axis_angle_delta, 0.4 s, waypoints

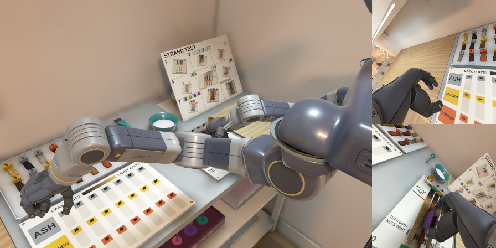R 446 -33 59, 0 -14 -99, 100 -1 0, 28, tips 15 16 124, 15 74 125, 6 45 63, -10 42 56, -22 41 51. L 457 526 165, 0 -1 -100, -71 -70 1, 36, tips 16 -21 124, 24 -72 126, 6 -72 125, -10 -40 66, -22 -39 60. Base. Camera -43 627 692, 58 -59 -56, -70 -72 3

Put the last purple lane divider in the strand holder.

right position: 0.2 0.0 -0.4; rotation: 0.48 0.56 -0.67 0.7; gripper: 1.3; thumb: 0.1 1.6 -0.3; index: 0.2 -1.5 -0.3; middle: 0.0 0.0 0.0; ring: 0.0 0.0 0.0; little: 0.0 0.0 0.0
left position: 0.0 0.0 0.0; gripper: 3.6; thumb: 0.0 0.0 0.0; index: 0.0 0.0 0.0; middle: 0.0 0.0 0.0; ring: 0.0 0.0 -0.1; little: 0.1 -0.1 0.0
base: 0.0 0.0 0.0
